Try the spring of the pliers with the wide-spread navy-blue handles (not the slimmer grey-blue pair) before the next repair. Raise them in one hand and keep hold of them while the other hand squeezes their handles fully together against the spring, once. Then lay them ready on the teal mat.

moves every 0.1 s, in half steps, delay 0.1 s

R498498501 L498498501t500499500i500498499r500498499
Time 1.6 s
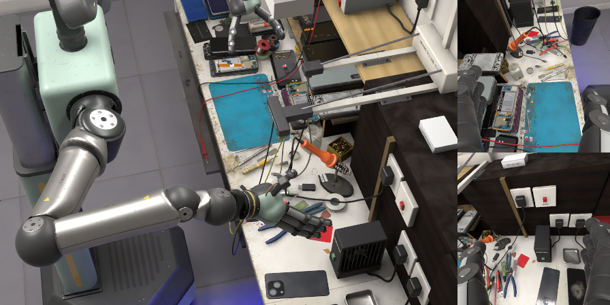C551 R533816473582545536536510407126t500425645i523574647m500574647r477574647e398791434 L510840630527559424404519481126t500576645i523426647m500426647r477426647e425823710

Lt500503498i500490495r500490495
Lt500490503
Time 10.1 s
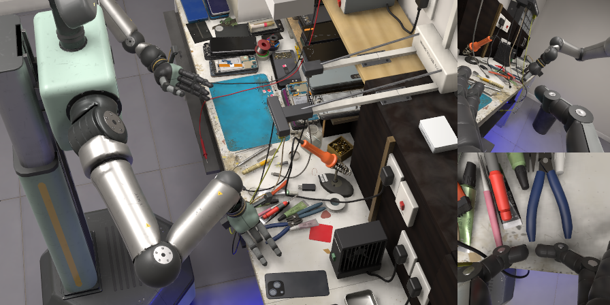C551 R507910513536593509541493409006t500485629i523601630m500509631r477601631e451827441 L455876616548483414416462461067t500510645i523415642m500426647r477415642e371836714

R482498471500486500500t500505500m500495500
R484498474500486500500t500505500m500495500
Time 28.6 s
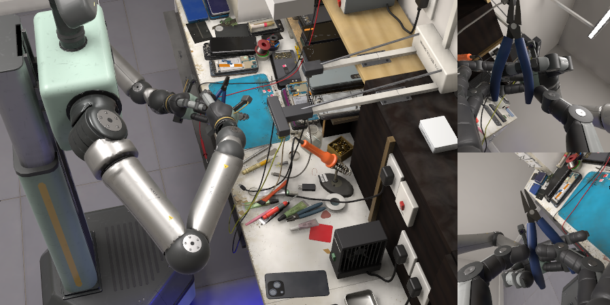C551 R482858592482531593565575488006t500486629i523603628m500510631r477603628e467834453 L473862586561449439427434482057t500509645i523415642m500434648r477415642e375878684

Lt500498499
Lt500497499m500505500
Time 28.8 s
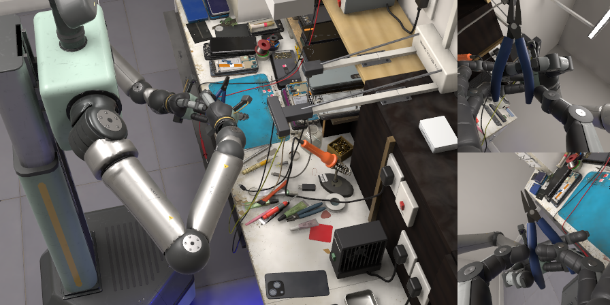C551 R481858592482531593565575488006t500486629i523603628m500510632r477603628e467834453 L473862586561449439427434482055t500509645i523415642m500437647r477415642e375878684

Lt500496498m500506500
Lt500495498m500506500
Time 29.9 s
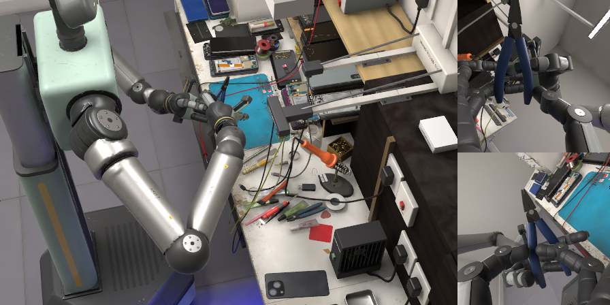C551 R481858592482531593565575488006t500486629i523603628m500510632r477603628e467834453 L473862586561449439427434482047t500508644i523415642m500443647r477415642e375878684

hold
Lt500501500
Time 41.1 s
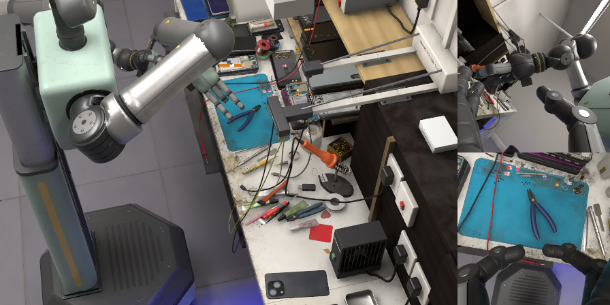C551 R485881619548587513545488412020t500480629i523602629m500518630r477603629e482776560 L441870641561449439427434482069t500513645i523415642m500426647r477415642e330850684

hold
hold
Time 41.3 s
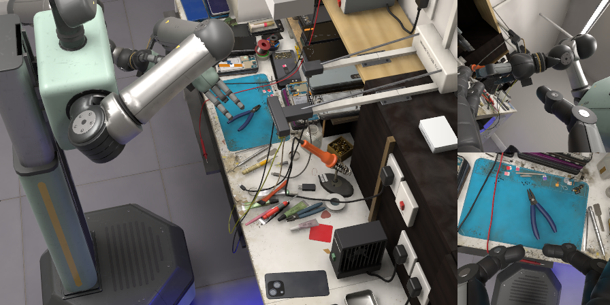C551 R485881619548587513545488412020t500480629i523602629m500518630r477603629e482776560 L441870641561449439427434482069t500513645i523415642m500426647r477415642e330850684

done
